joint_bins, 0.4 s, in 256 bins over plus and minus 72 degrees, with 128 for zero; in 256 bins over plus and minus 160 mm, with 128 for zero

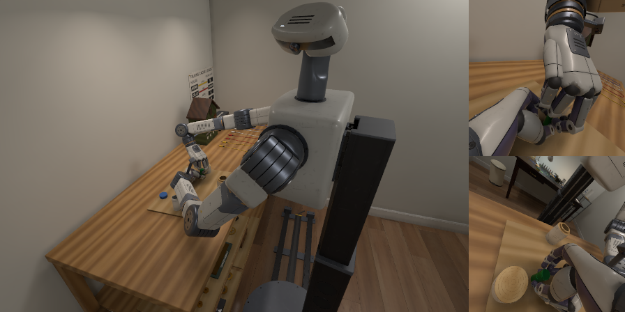R joints 69 12 -77 35 95 -106 -141, 576 -161 64, 0 1 -100, -96 28 0, 29, tips 15 25 125, 24 68 126, 6 69 125, -10 40 66, -22 39 59. L joints 35 2 -47 58 77 -35 7, 576 -155 29, -28 -77 -57, -94 34 0, 7, tips 15 -31 124, 16 -62 125, 7 -45 63, -10 -43 56, -22 -42 51. Torso joints 814. Base. Camera -70 616 711, 43 -75 -50, -87 -49 -1

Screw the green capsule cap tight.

130 122 117 133 111 121 88 77 128 128 128 128 128 128 128 128 128 128 128 128 128 128 128 128 128 128 128 128 128 128 0 128 128 128 128 128 128 128 128 128 128 128 128 128 128 128 128 128 128 128
